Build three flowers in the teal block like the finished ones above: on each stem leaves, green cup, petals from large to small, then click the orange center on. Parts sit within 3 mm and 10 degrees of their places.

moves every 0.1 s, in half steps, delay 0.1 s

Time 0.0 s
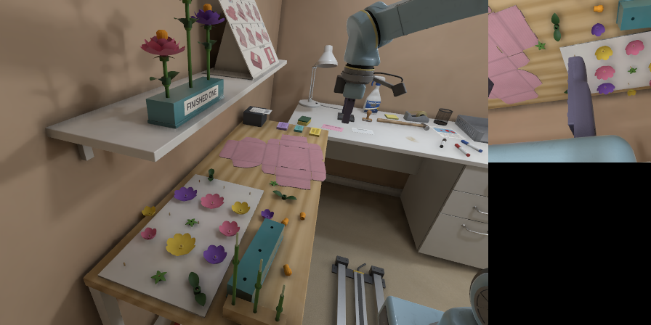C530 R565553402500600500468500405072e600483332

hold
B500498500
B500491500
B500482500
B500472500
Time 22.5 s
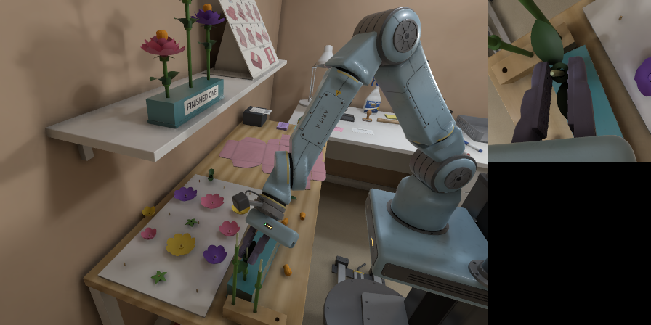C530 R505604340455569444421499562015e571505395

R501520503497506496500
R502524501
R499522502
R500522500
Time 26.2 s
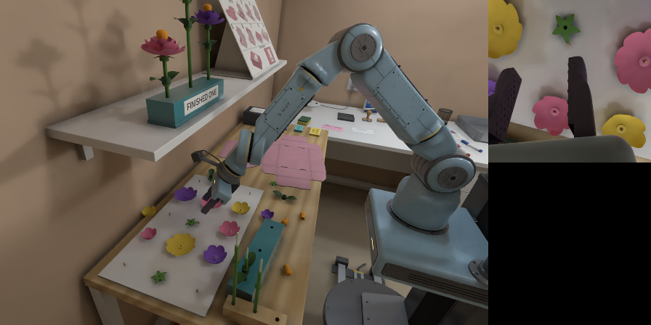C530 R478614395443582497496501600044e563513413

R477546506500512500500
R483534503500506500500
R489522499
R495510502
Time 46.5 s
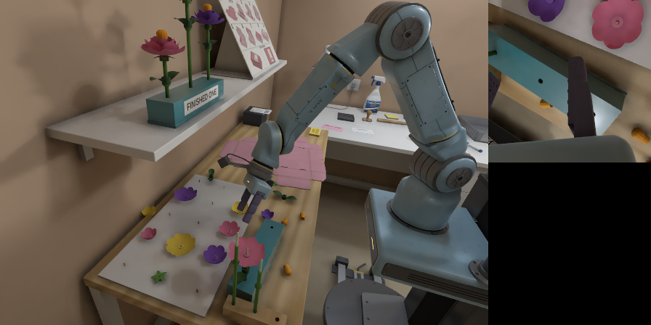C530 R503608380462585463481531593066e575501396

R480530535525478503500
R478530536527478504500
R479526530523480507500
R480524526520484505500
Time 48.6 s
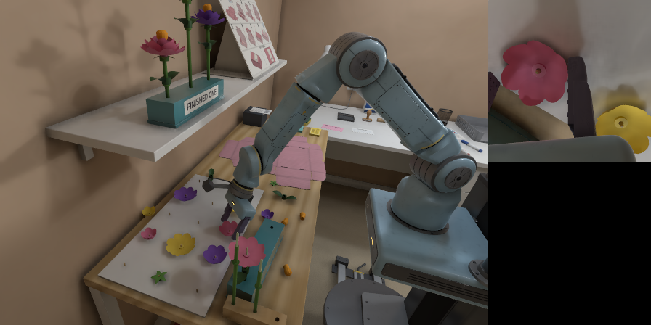C530 R493628390462590480456502590065e560516398

hold
hold
R500500500500500500489
hold
hold
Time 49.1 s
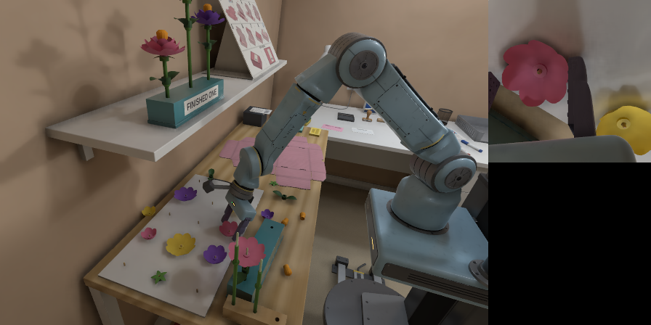C530 R493628390462590480456502590065e560516398

hold
hold
hold
hold
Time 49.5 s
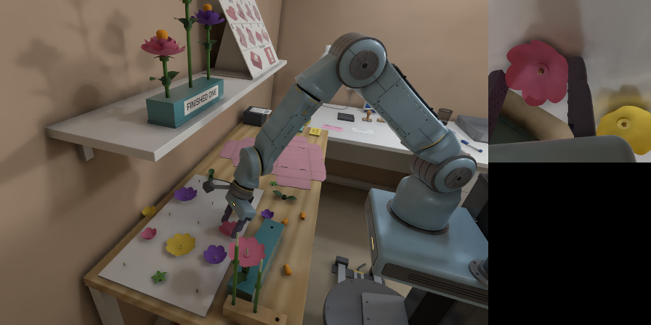C530 R493628390462590480456502590055e560516398

hold
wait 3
R498484499502498501500
R498472499
R499478497
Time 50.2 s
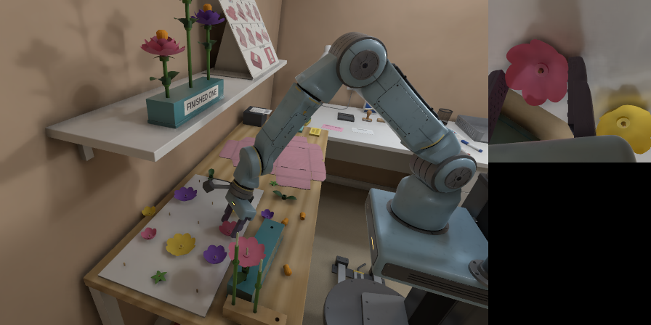C530 R493627390462590480455502590055e560516397

hold
hold
hold
R500490500
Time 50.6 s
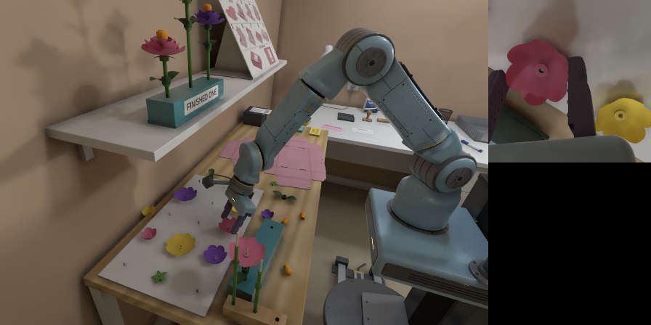C530 R493624390462590480455501589055e562514396

R501476498
R502456487502498501500
R503438475501494503500
R506426456501490503500
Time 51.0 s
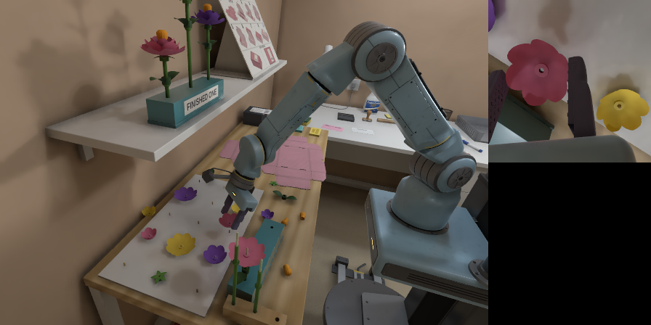C530 R493617388462590480454500589055e565511393

R513420442502486501500
R521416430502486501500
R527420431501488503500
R527432427501492503500
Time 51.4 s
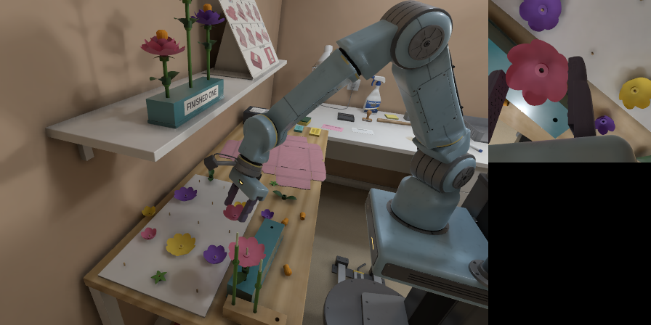C530 R497600375463590477446499584055e576503384

R526440417502496501500
R519454407502498501500
R512474412504500502500
R508492421
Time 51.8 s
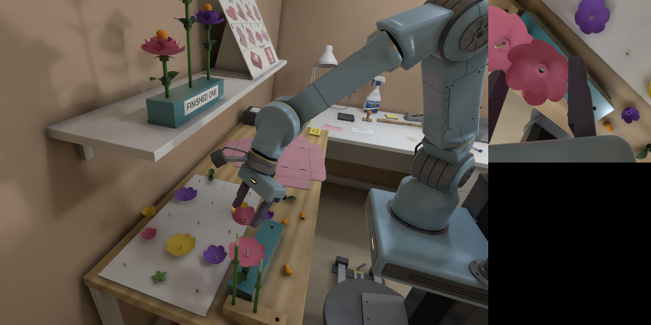C530 R502588357463590477443498582055e588497374

R505504440
R501512467499498502500
R500514487
R502510496500500500500
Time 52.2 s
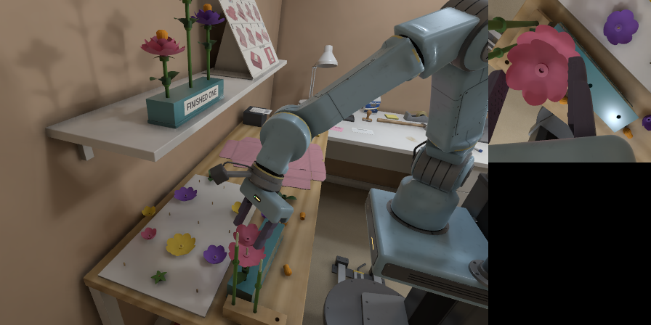C530 R503589346462590477443496582055e590499366

R501504498
hold
hold
R500506500
R500510500
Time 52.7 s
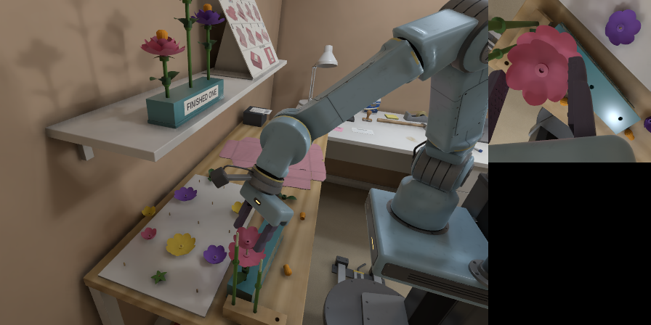C530 R503590345462590477443496582055e590500366

R499512502
R499512502
R500512500
R500514500
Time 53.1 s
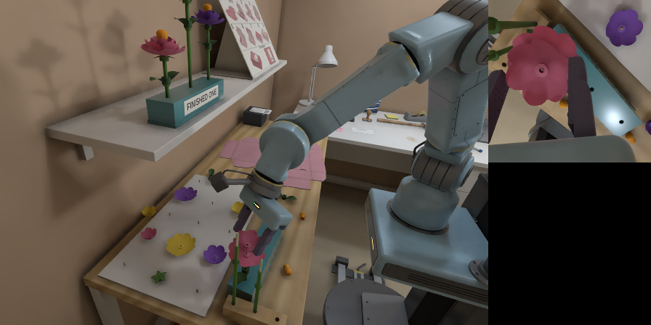C530 R503593346462590477443496582055e588500366

R502518501
R501522503500498500500
R499516502
R497508501
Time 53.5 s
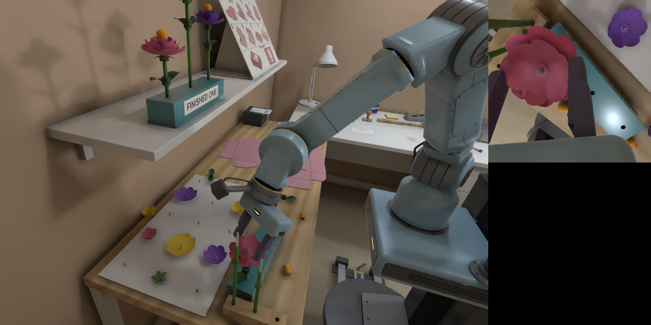C530 R503597346462590477442496582055e586502366

R500504500
hold
R500500500
hold
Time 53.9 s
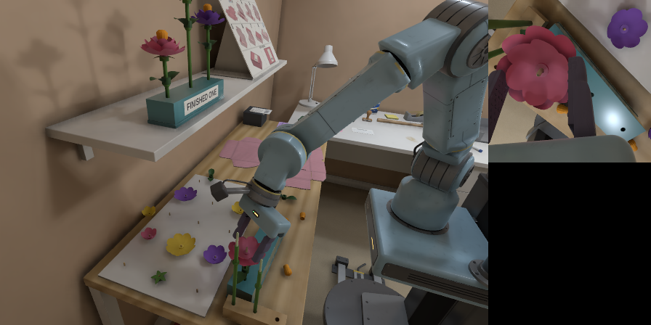C530 R503598346462590477442496582055e586502366

hold
hold
R500500500500500500503
hold
R500500500500500500512
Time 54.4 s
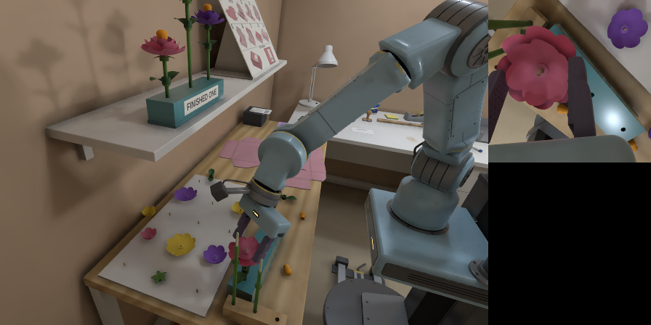C530 R503598346462590477442496582057e586502366

hold
hold
hold
R501496503
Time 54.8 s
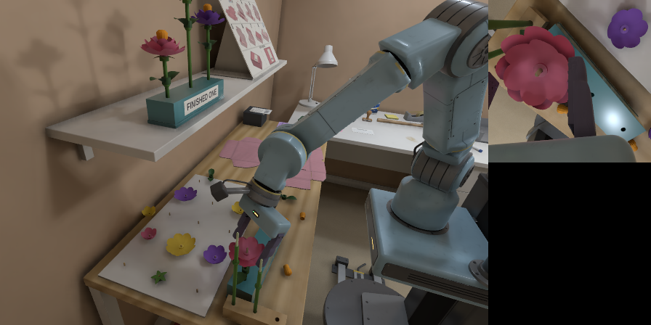C530 R503598346462590477442496582067e586502366

R501488507
R505478512
R513468511
R512462512499502502500
